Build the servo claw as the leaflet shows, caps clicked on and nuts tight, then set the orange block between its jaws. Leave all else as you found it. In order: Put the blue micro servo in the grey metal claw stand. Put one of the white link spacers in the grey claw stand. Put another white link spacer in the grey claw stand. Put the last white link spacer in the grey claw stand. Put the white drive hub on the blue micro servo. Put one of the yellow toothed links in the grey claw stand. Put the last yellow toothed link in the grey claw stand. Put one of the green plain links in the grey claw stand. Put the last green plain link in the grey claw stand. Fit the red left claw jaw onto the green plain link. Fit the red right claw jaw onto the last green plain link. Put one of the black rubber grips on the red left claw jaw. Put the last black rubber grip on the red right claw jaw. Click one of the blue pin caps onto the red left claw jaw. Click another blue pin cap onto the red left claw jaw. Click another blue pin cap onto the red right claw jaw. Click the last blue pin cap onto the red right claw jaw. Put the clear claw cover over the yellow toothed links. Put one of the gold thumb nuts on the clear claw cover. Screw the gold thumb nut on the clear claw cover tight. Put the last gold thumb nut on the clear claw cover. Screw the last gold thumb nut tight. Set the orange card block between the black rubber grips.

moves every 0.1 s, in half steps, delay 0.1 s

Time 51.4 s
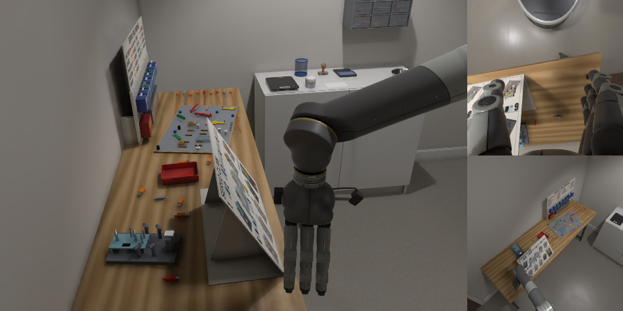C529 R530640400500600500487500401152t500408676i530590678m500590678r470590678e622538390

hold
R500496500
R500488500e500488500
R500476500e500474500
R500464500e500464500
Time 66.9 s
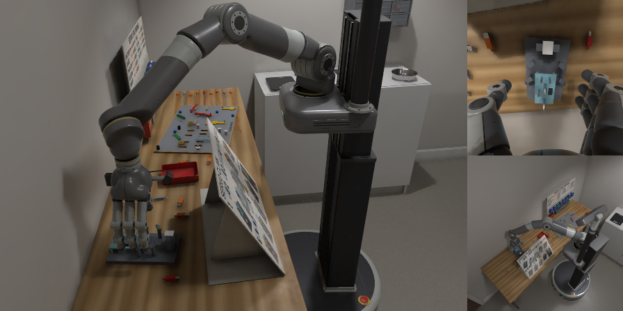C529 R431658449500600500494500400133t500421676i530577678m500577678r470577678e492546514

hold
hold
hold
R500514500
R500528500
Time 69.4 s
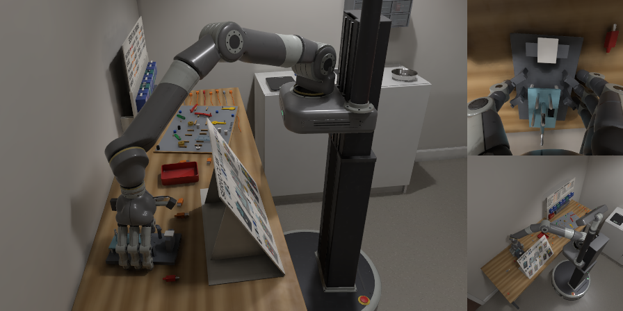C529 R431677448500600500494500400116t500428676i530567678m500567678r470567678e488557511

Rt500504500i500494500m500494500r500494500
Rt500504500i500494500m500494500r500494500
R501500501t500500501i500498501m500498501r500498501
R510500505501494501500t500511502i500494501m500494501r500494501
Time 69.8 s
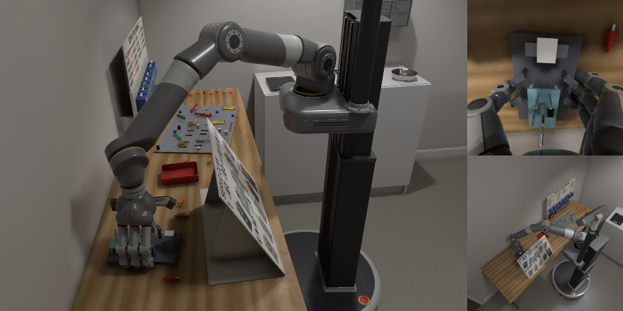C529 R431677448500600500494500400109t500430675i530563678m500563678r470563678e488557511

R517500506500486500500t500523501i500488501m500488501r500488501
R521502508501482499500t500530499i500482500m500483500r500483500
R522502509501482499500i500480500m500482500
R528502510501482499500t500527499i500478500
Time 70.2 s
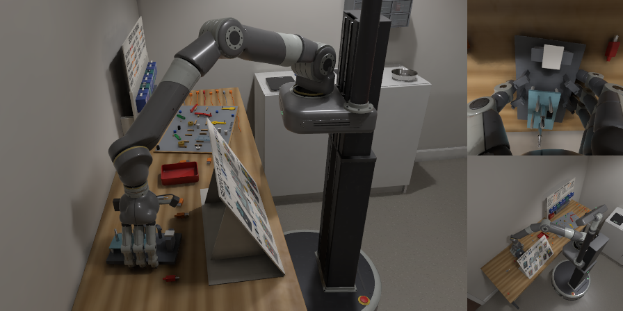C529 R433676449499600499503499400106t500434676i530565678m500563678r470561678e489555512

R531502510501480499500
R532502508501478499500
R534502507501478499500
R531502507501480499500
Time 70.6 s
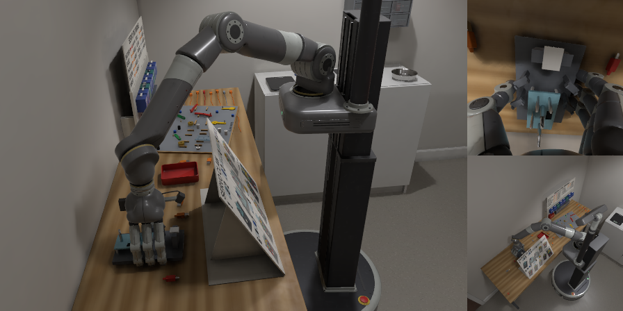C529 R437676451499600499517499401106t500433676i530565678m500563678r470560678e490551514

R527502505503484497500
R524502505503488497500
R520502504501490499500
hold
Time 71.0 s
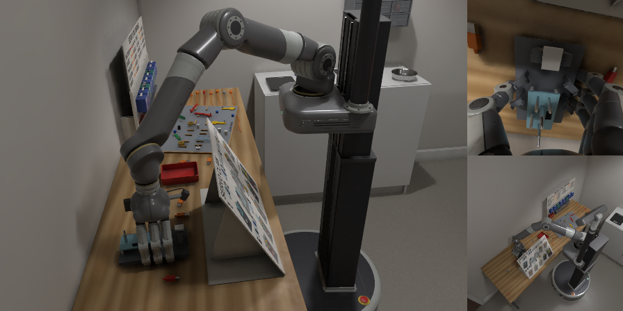C529 R439676451499600499523500403106t500433676i530565678m500562678r470560678e490549514

R514502501501494499500
hold
hold
Ri500480500m500484500r500487500
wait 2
R518502502501490499500
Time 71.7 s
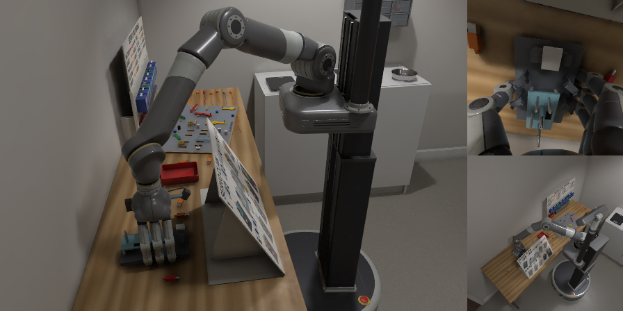C529 R440676451499600499524500403106t500433676i530564678m500562678r470560678e490549514

R525502504501482499500
R528502504501480499500
R527502503501482499500
R524502502501486499500
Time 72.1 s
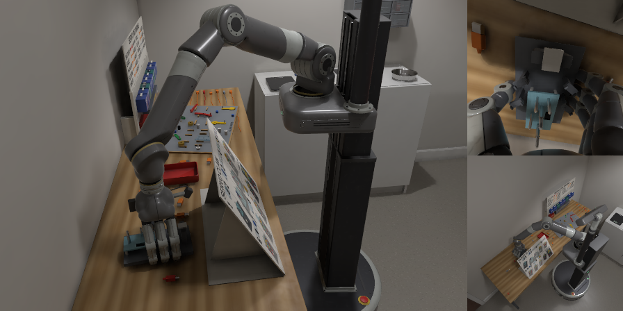C529 R442676452499600499532500405106t500432676i530565678m500562678r470559678e490548515

R518502502501490499500
R515502502501492499500
hold
R514502501501494499500
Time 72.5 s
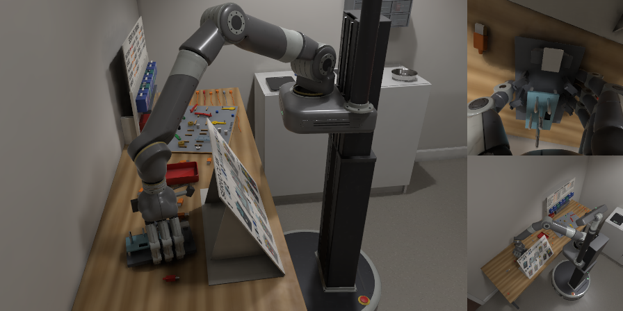C529 R443676452499600499536499407106t500432676i530564678m500562678r470559678e490547516

hold
R511502500
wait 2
Rt500515501i500490501m500492501r500494501
Rt500499500i500500501m500500501r500499500
Rt500499500i500502500m500502500r500502500
Rt500498500i500503500m500503500r500503500
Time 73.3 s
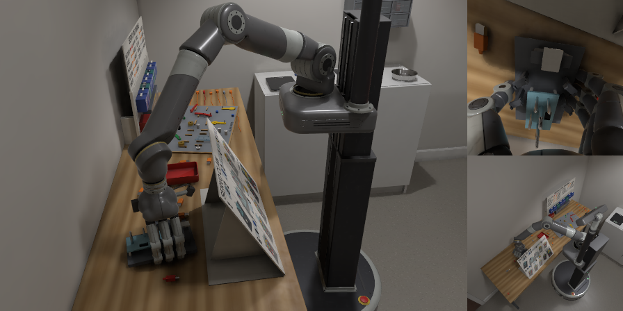C529 R444676452499600499537499407108t500431676i530565678m500562678r470559678e490547516

Rt500498500i500504500m500504500r500504500
Rt500494500i500507500m500509500r500512500
Rt500489500i500512500m500517500r500516500
Ri500508500m500516499r500518499
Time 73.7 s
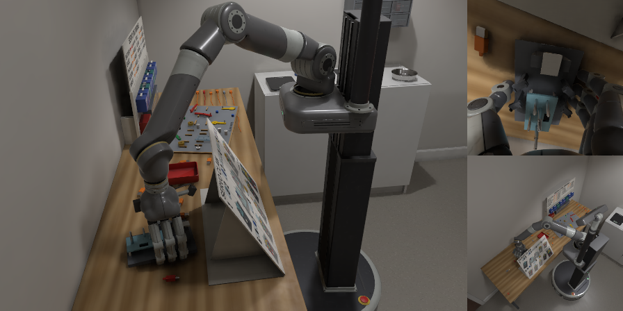C529 R445676452500600499538499408116t500427676i530570678m500566678r470563678e490546516

Rt500495500r500516498
Rm500501500r500512498
Rt500501500m500497500r500500501
Rt500501500r500494501
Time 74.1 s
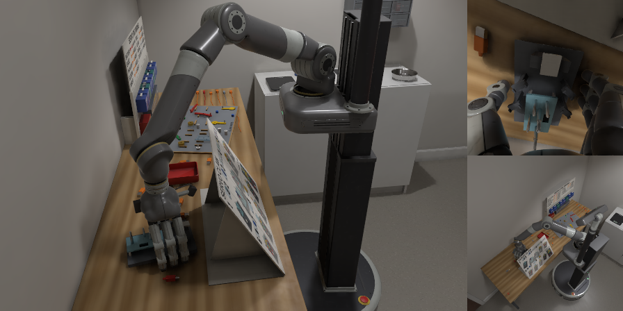C529 R445677452500600500539500408139t500419676i530578678m500581678r470584677e490547516

R500492500t500501500
R500476500t500503501i500499501r500499501
R500456500t500506502i500497501m500498501r500500501
R500440500t500508502i500496501m500497501r500499501
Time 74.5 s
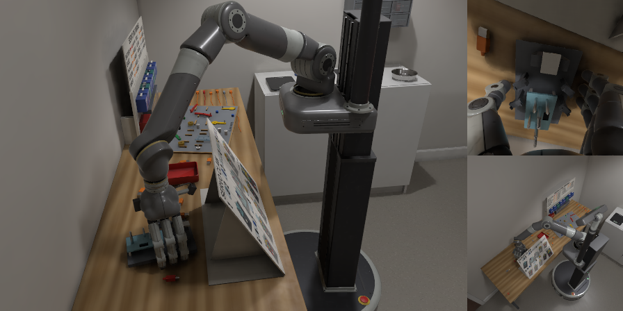C529 R445674452500600500539500408134t500420676i530578678m500578678r470579678e491545516

R500430500t500499500i500501500m500499501r500499500
R500432500t500500499i500501500m500498500r500498500
R500442500t500495498i500502499m500502499r500499499
R499460501t500497499
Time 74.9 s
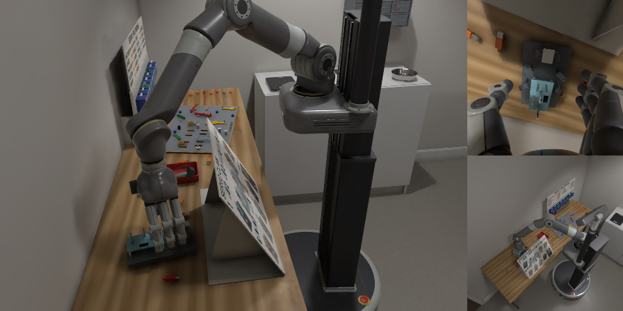C529 R445659452500600499539500408129t500423677i530576679m500575679r470578679e495536520

R499476501i500501499
Rm500501500
hold
hold
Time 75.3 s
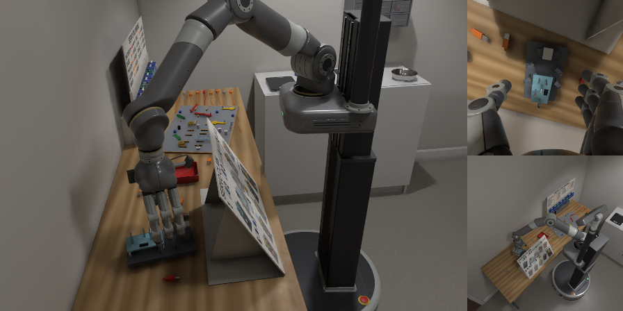C529 R445654452500600500539500408134t500421676i530577678m500578678r470578678e496534520

Rt500499500i500503500r500503500
Rt500496501i500515497m500504501r500511498
Rt500493501i500527492m500508500r500529491
Rt500493501i500536485m500510500r500538484
Rt500492500i500528486m500508500r500529485
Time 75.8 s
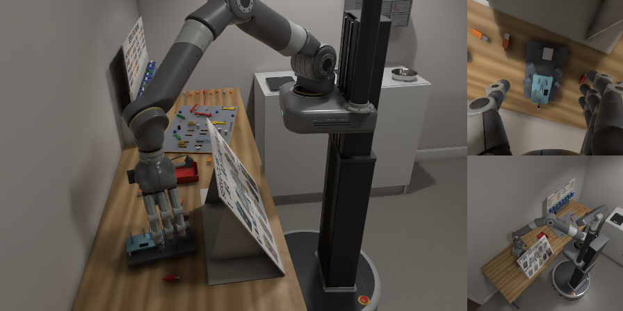C529 R445654452500600500539500408146t500415677i530598673m500584678r470598673e496534520

Rt500493499i500516489r500515489
Ri500510492r500509492
hold
Rr500504497
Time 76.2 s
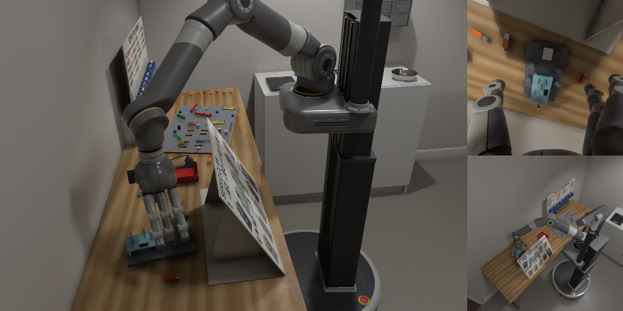C529 R445654452500600500539500408152t500408676i530620661m500591678r470620660e496534520

R501492504500504500500t500509500i500501499m500492500r500502499
R501480513500508500500t500512500m500488500
R501478534500520500500t500511499m500490499
R502486564500536500500t500509499m500490499
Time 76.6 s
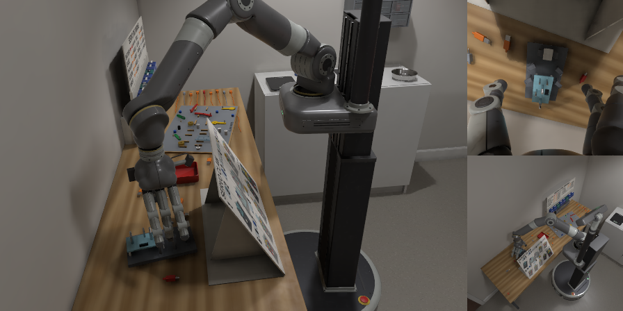C529 R445652453500600500536500407144t500415677i530624657m500583679r470626656e496533521

R502496585500550500500t500508500m500489500
R504500599500560500500t500507500m500488500e523456533
R504502605501564499500t500507500m500488500
R504502608501566499500t500507500m500489500
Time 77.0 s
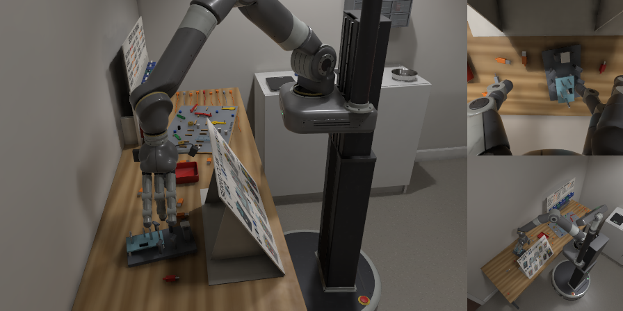C529 R445651471499600500500500400121t500425676i530625657m500569678r470625657e500523529

R504502608501566499500t500507500m500488500
R506500606500564500500t500508500m500488500
R506500606500562500500t500508500m500488500
R508502606501558499500t500509500m500488500
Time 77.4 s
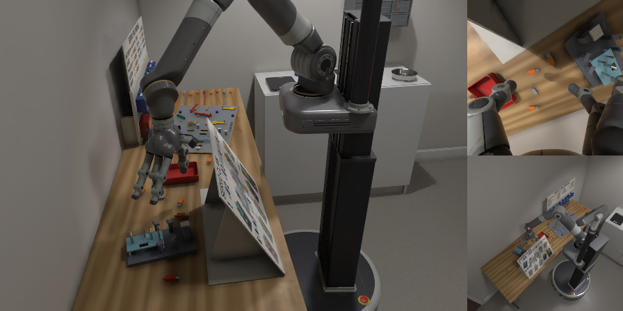C529 R446651497499600500446499416096t500434676i530625657m500553678r470625657e506513539

R510504605501556499500t500509500m500488500
R514504604500552500500t500510500m500488500
R518504605500548500500t500510500m500488500
R523504604500542500500t500509500m500488500
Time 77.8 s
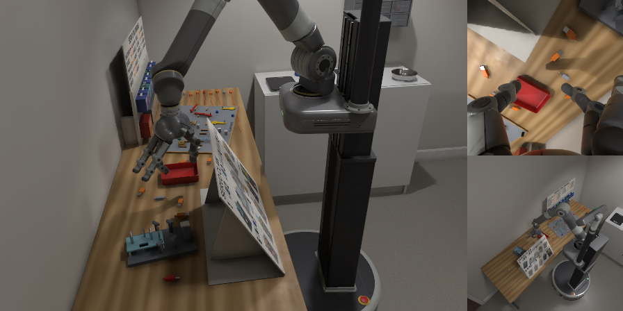C529 R448652518499600500418499442075t500442676i530625657m500541678r470625657e509509545

R527506603500538500500t500511500m500488500
R531506602500532500500t500511500m500488500
R536506601501526501500t500512500m500494500
R540506599501522501500t500512500m500495500
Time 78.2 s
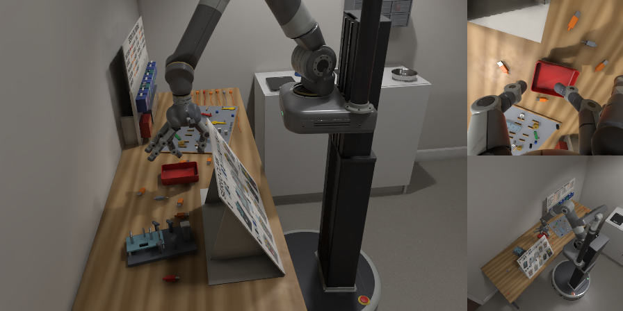C529 R454653541499600499405498469049t500454676i530625657m500526678r470625657e513505554

R544506595500514503500t500513500
R550508593500508503500t500513500
R553508593t500506499m500498499
R554508591500500503500t500506498i500497502m500490497r500498502
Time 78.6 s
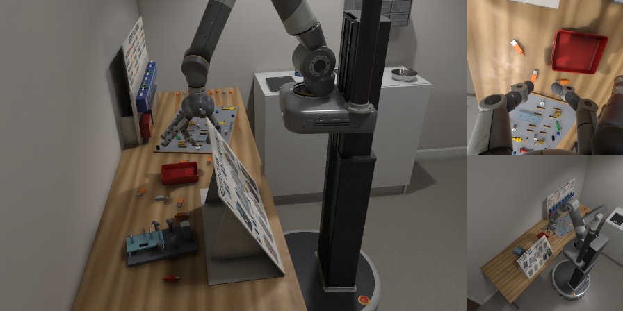C529 R465655565496600499402496481029t500469676i530625657m500522678r470625657e519501565

R554510589t500504500i500500499m500500499r500499500
R552508586501500501500t500505499i500500501m500495499r500499500
R544508574501500501500t500510497i500497503m500489496r500497502
R536510557t500501500i500501500m500502501r500504497
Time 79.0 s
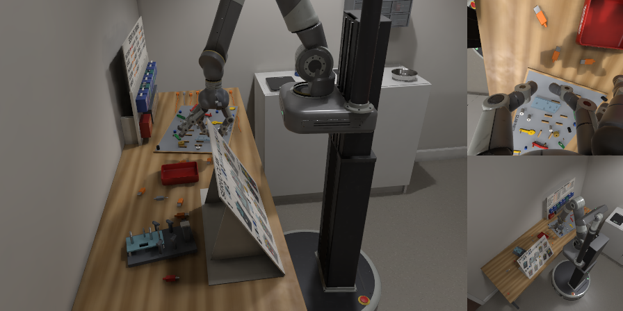C529 R475657582494600498402494481021t500474676i530623657m500518677r470621660e522499573

R524514538t500500501m500507502r500503497
R513518520t500498502r500503497
R504516507500500500500r500505496
R500510503r500503497
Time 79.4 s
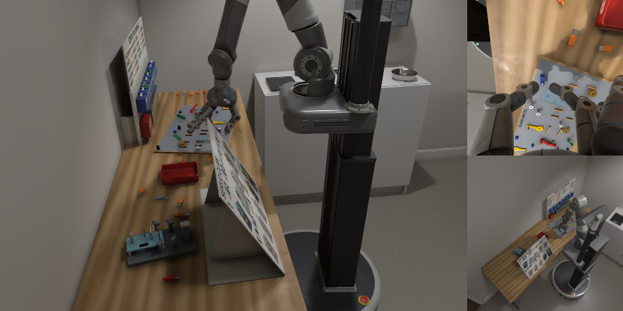C529 R481660591494600498402494481020t500476675i530625657m500519677r470618663e522500580

R499504501
R500502500r500505496
Rr500504497
hold
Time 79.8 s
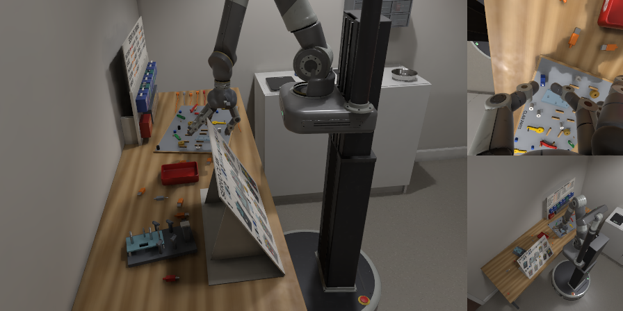C529 R481661592494600498402494481022t500476676i530624657m500521678r470618663e521501581

Rr500505496
Rr500504496
hold
Rr500503497
Rr500505496
R500508500
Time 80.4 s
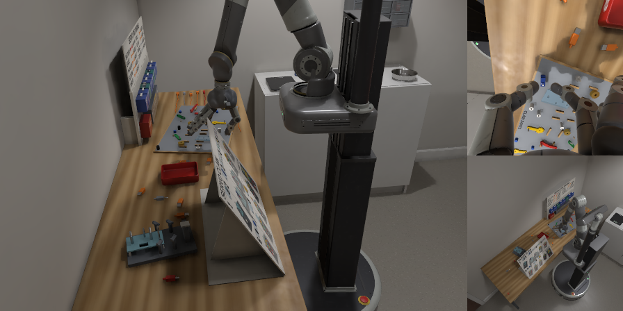C529 R481661592494600498402494481022t500476676i530624657m500521678r470621660e521501581

R501524501501500501500r500503497
R500536503
R500542503
R501540501
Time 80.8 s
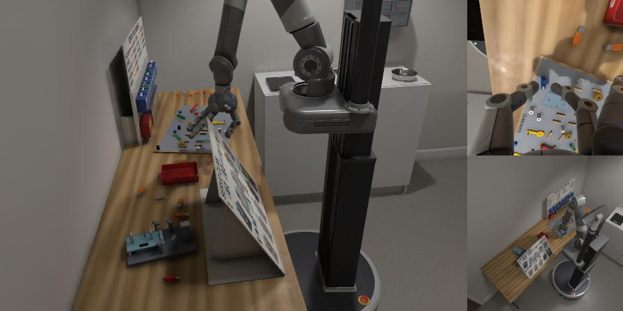C529 R481667592493600499402493481022t500476676i530624657m500521678r470625657e514505584

R501530499
R500516500
hold
hold
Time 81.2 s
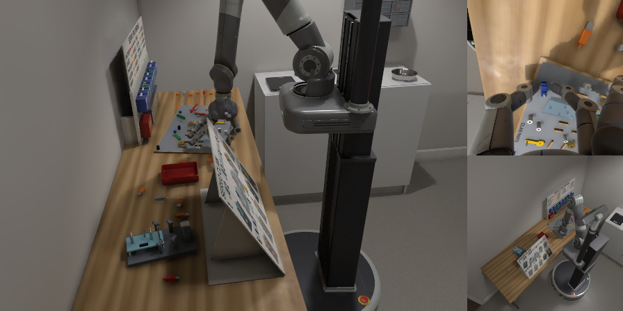C529 R481673592493600499402493481022t500476676i530624657m500521678r470625657e510508586

Rt500504500m500497500
Rt500505500m500496500
Rt500505500m500496500
Rt500505500m500496500
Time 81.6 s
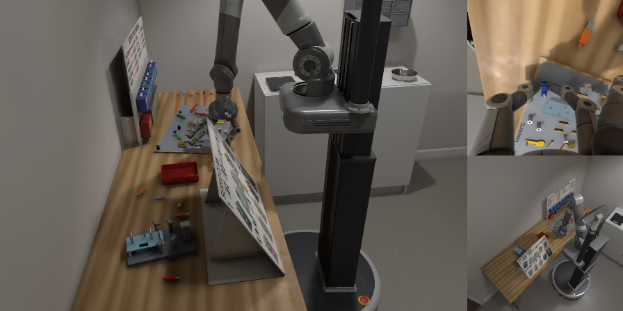C529 R481673592493600499402493481017t500478676i530624657m500519678r470625657e510508586

Rt500505500m500496500
Rt500505500m500496500
Rt500501500m500499500
Rt500508496i500498501m500487494r500497503
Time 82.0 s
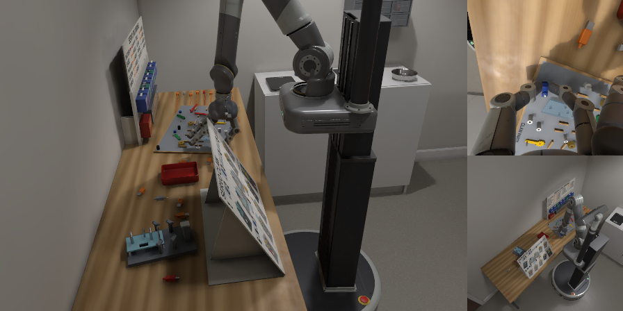C529 R481673592493600499402493481009t500483676i530624657m500516678r470625657e510508586

Rt500516492i500495504m500474487r500493506
Rt500522488i500493506m500466481r500493506
Rt500521489i500492506m500467482r500492506
R500494500t500521490i500492506r500492506
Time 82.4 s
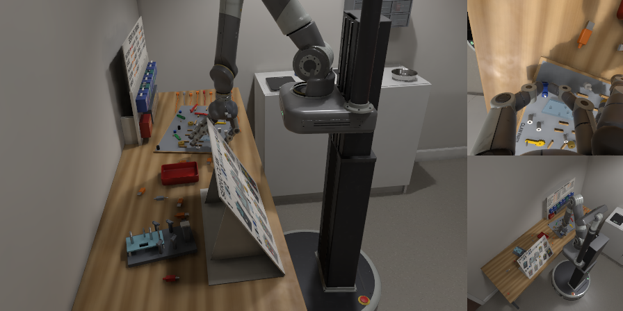C529 R481673592493600499402493481005t500485675i530620661m500514677r470619662e510508586

R500486500i500492506m500467482r500492506
R500478500i500492505r500492505
R501472499i500492505r500492505
R500472500i500492505r500492505
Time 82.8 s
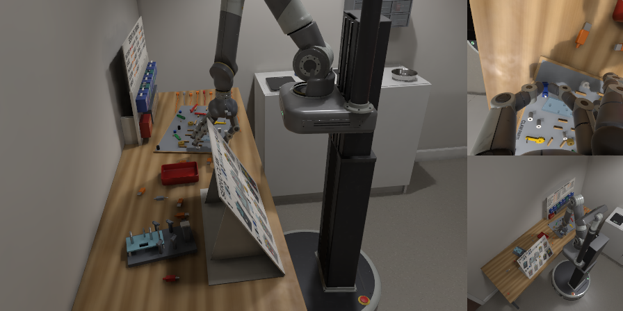C529 R481670592493600499402493481005t500485675i530610668m500514677r470610668e513506585

R500476500i500492505r500492505
R500486500
hold
R500500500
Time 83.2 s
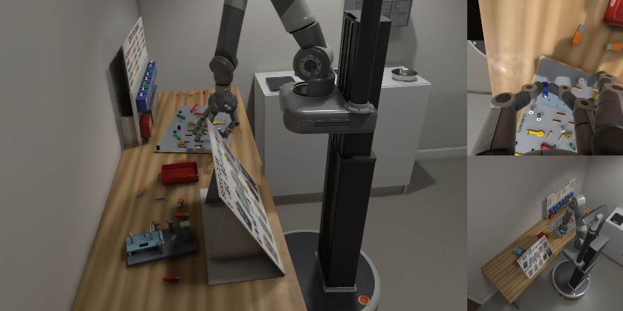C529 R481665592493600499402493481005t500485675i530601674m500514677r470601674e518503582

hold
R499498499
R492496486
R484496468
R474494445500500497500
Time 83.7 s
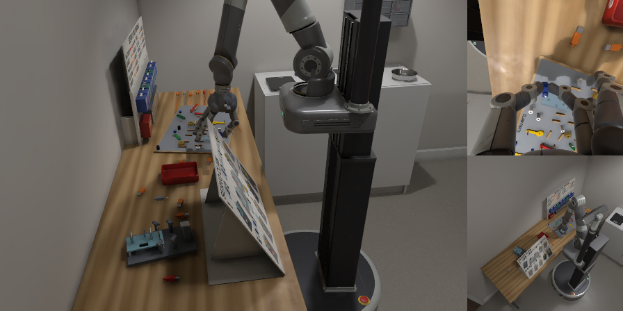C529 R480664591493600499402493481005t500485675i530599675m500514677r470600675e518503581

R466492428
R458492413
R454490406500500497500
R454490403e487508427
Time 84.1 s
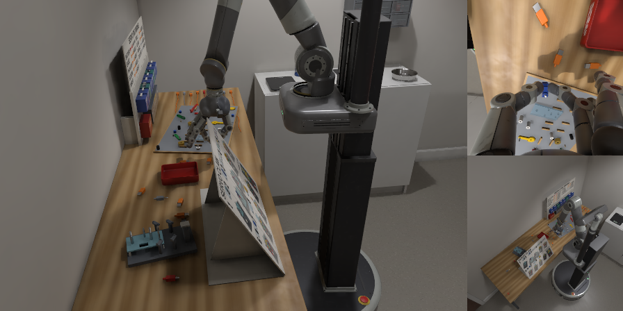C529 R473663576494600499402494481005t500485675i530599675m500514677r470600675e515503570

R452490403500498497500
R453490402500500497500
R454490403499504499500
R456490402497508500500
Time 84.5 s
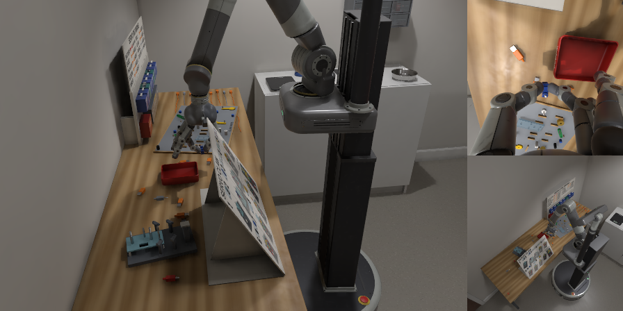C529 R463661554497600500402497481005t500485675i530599675m500514677r470600675e513505555

R457490401497510500500
R460490401496514501500
R462490399496520504500
R463490401496526504500
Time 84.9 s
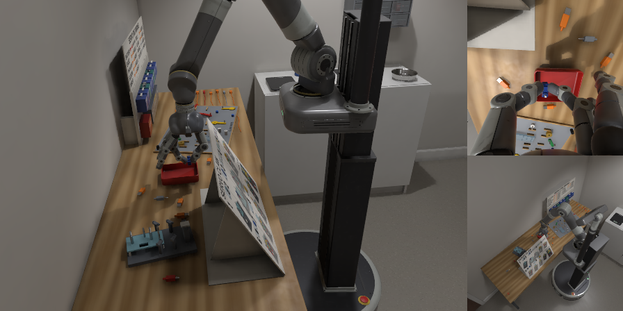C529 R453658529497600498400497492005t500485675i530599675m500514677r470600675e511509540

R467490400496528504500
R469490398494532505500
R470488397494538508500
R472488398494542511500
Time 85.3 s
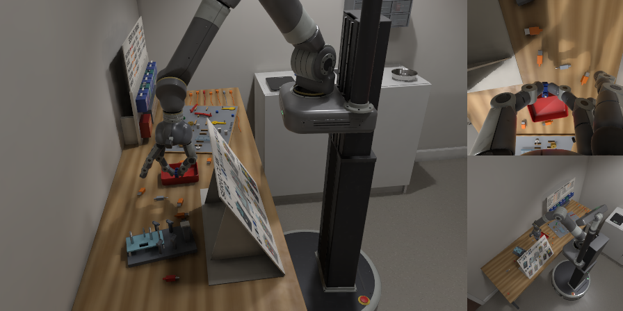C529 R445656507493600496401494516005t500485675i530599675m500514677r470600675e513514528

R475490396494546511500
R477490396495550513500
R477490396497554514500
R479490394498556515500
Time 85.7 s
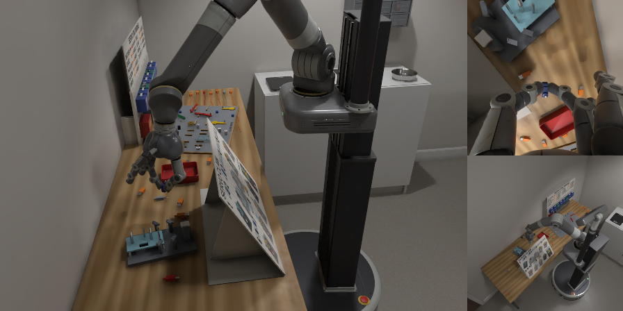C529 R440654486485599497412488546005t500485675i530599675m500514677r470600675e518518516

R479490394499558514500
R477490393502558514500
R477494393504556516500
R480510402505552514500
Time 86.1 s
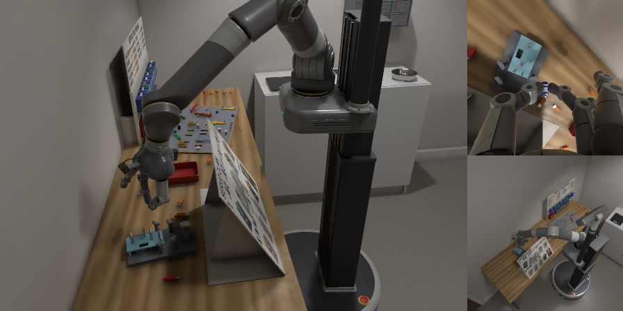C529 R435651463476597506442481579005t500485675i530599675m500514677r470600675e527532495

R482530416505544512500
R488546446502530509500
R493552474500516506500
R496542493
